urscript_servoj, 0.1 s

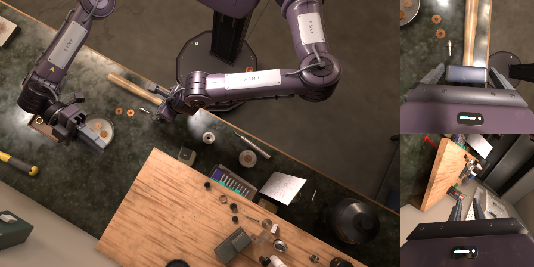R joints 88 9 -127 11 67 60 -157, 727 -25 229, 15 97 -18, -61 24 76, 26. L joints 106 34 -108 100 -51 21 -108, 500 13 35, 0 -47 -88, -100 0 0, 110. Torso joints 677. Camera 682 252 949, -16 -9 -98, -48 87 0
servoj([1.5306, 0.1531, -2.2151, 0.1999, 1.1777, 1.0552, -2.7422]) # right
rq_move(194) # right
servoj([1.8416, 0.5867, -1.8930, 1.7373, -0.8938, 0.3702, -1.8786]) # left
rq_move(1) # left
set_torso([0.677])

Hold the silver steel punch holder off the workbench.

servoj([1.8101, 0.5835, -1.9068, 1.7308, -0.8717, 0.3443, -1.8939]) # left
